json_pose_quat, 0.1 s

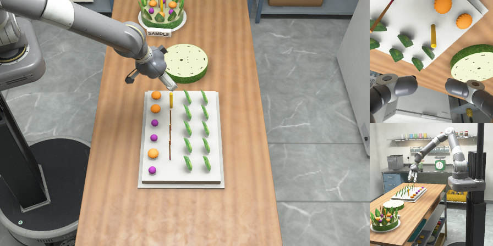R 540 -286 211, 45 10 -89, -17 99 3, 36, tips 0 -30 158, 30 124 157, 0 29 160, -30 125 157. Base. Camera 182 -1234 1293, 25 55 -80, 92 -40 1
{"arm": {"position": [0.540, -0.286, 0.211], "rotation": [0.236, -0.078, 0.968, 0.034], "gripper": 0.036, "thumb": [0.000, -0.030, 0.158], "index": [0.030, 0.124, 0.157], "middle": [0.000, 0.029, 0.160], "ring": [-0.030, 0.125, 0.157]}, "base": [0.000, 0.000, 0.000]}

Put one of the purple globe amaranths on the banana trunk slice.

{"arm": {"position": [0.501, -0.311, 0.185], "rotation": [0.235, -0.112, 0.965, 0.042], "gripper": 0.035, "thumb": [0.000, -0.031, 0.158], "middle": [0.000, 0.028, 0.160], "ring": [-0.030, 0.125, 0.156]}}
